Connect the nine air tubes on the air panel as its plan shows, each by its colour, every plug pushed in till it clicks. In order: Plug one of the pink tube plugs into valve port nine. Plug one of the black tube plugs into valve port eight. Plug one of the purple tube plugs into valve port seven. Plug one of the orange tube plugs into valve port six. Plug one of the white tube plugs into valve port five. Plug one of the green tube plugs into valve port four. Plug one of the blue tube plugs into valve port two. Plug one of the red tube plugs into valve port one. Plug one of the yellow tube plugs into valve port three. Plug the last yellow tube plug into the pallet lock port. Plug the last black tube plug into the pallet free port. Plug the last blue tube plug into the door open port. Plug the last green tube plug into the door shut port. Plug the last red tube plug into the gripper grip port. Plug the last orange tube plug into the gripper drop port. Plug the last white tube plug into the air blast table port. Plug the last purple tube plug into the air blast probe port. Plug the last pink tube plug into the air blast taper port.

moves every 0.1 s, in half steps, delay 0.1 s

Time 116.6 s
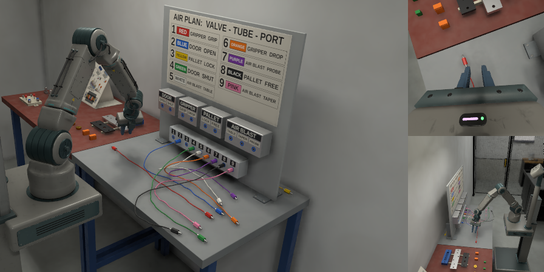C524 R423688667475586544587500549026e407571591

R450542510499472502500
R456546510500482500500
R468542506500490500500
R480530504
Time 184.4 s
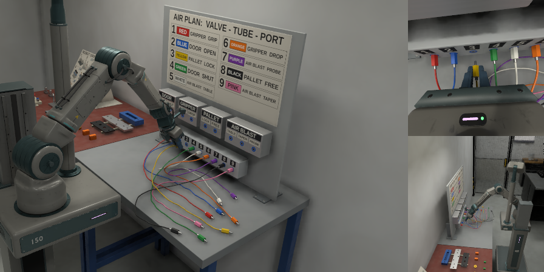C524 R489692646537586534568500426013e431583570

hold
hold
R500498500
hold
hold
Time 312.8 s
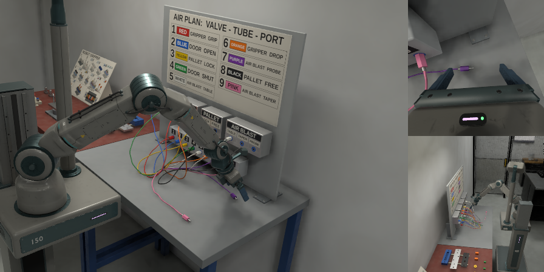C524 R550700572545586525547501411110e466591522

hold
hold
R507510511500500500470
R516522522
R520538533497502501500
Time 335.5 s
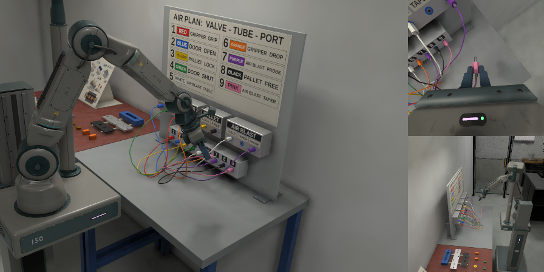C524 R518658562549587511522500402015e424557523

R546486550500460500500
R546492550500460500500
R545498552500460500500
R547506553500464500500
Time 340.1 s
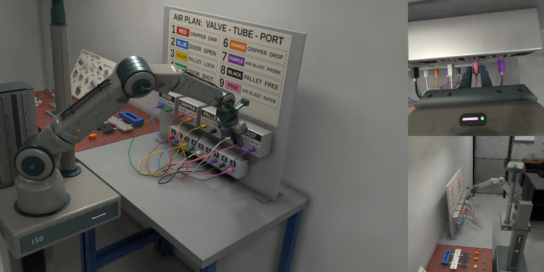C524 R548658591537586534567500426026e457580523

hold
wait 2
R492488493499500502500
R482472485
R469450472
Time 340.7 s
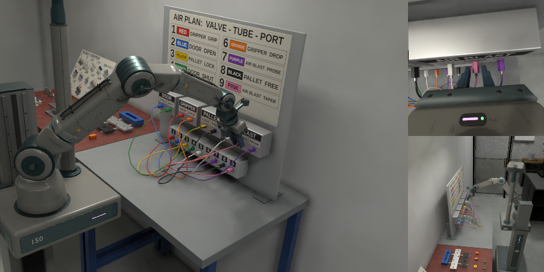C524 R547658591537586534567500426026e456579522

R460438463
R449430452
R441430445
R437434438
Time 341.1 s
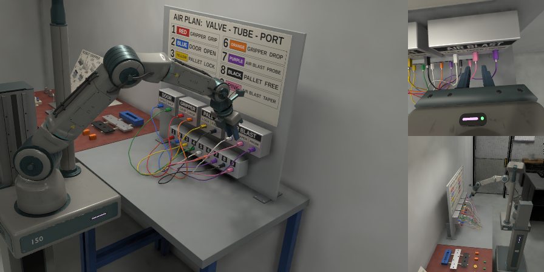C524 R540646584537586534567500426026e447570517

R433440436
R434448439
R438452442
R446462449
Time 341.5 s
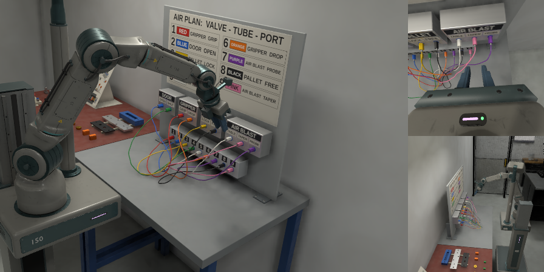C524 R526634572537586534567500426026e431559509

R455470459499500502500
R468478470
R479484480
hold
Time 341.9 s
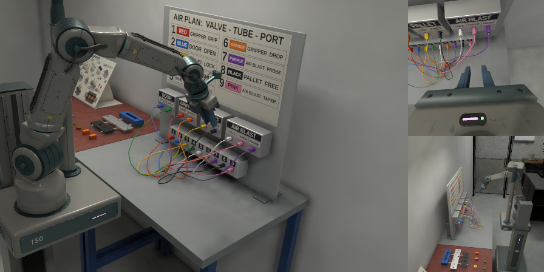C524 R517627563537586534567500426026e418553506

R497498497
hold
hold
hold
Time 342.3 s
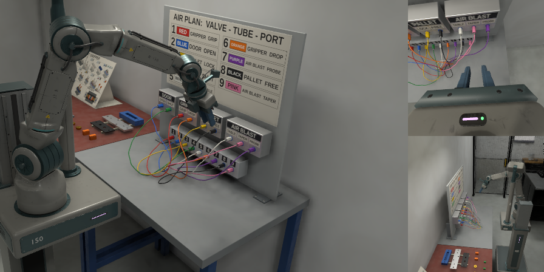C524 R516626562537587534567500426026e416553506

hold
hold
hold
hold
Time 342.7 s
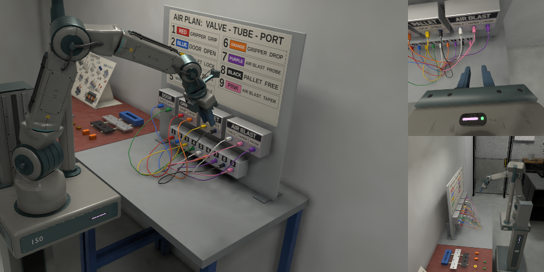C524 R516626562537587534567500426026e416553506

hold
hold
hold
hold
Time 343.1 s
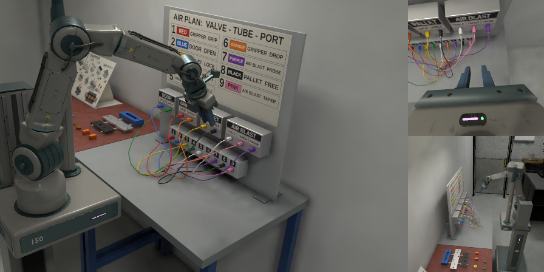C524 R516626562537587534567500426026e416553506

done
